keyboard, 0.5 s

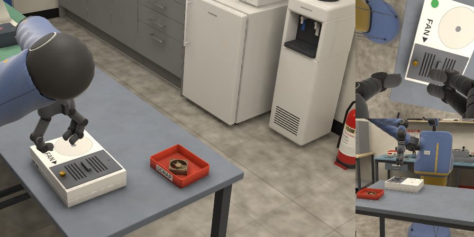R -303 841 1247, 0 100 -1, 68 0 73, 45, tips 0 -34 159, 15 33 160, -15 33 160. Camera 1020, 2 51 86, 100 -5 0

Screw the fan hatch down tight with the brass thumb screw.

esc
